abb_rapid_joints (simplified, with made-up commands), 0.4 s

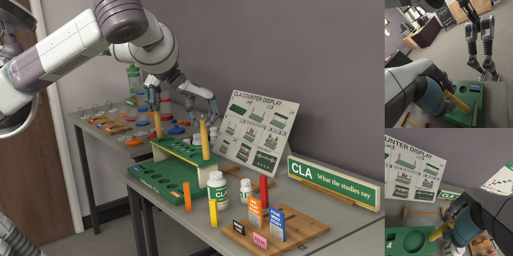R joints 146 33 -129 118 66 -65 105, 702 -96 270, 0 2 -100, 97 -26 0, 13, tips 21 39 152, 35 74 154, 9 72 154. L joints 123 59 -103 101 131 -83 -90, 606 262 268, 1 -1 -100, 59 81 0, 13, tips 22 -41 153, 34 -74 154, 8 -75 154. Torso joints 481. Base. Camera 269 -1640 744, 24 93 -29, 96 -28 -10
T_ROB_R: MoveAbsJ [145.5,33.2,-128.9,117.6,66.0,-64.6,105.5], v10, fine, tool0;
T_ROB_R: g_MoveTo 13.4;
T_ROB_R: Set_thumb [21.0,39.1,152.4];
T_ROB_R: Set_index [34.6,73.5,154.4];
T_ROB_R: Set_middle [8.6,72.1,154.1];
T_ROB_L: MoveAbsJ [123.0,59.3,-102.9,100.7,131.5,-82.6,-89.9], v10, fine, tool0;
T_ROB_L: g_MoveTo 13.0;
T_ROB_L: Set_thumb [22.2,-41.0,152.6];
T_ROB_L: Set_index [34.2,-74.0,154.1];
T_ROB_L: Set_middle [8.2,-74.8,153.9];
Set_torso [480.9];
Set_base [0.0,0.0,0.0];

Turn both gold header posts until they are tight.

T_ROB_R: MoveAbsJ [140.3,22.6,-123.5,106.4,85.1,-91.1,141.4], v150, fine, tool0;
T_ROB_R: g_MoveTo 0.0;
T_ROB_R: Set_thumb [24.3,64.5,143.5];
T_ROB_R: Set_index [30.6,58.5,149.4];
T_ROB_R: Set_middle [8.0,60.7,148.9];
T_ROB_L: MoveAbsJ [123.3,48.5,-104.3,96.8,125.6,-105.9,-126.1], v150, fine, tool0;
T_ROB_L: g_MoveTo 0.2;
T_ROB_L: Set_thumb [24.1,-67.5,142.8];
T_ROB_L: Set_index [31.6,-60.8,149.5];
T_ROB_L: Set_middle [8.4,-61.8,148.9];
Set_torso [481.7];
Set_base [0.0,0.3,0.0];
